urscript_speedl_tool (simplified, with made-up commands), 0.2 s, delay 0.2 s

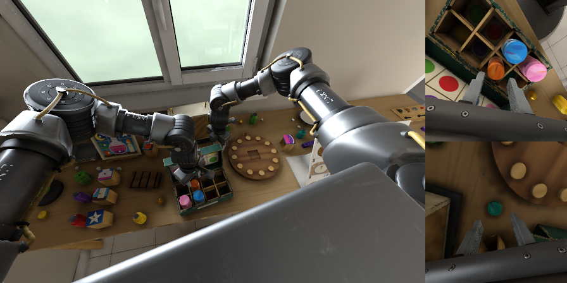R 28 647 441, 0 100 0, 71 0 -70, 50. L -80 605 241, 2 100 -2, -65 0 -76, 42. Base. Head -20 54. Camera 728, 0 81 58, 100 0 0

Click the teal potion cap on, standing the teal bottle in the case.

right: speedl(in_tool([0.009, -0.010, 0.109, -0.03, -0.03, -0.04]), a=5)
right: rq_move(138)
left: speedl(in_tool([0.000, 0.000, 0.000, 0.00, 0.00, 0.00]), a=5)
left: rq_move(158)
set_base([0.000, 0.000, 0.00])
set_head([0.00, 0.00])
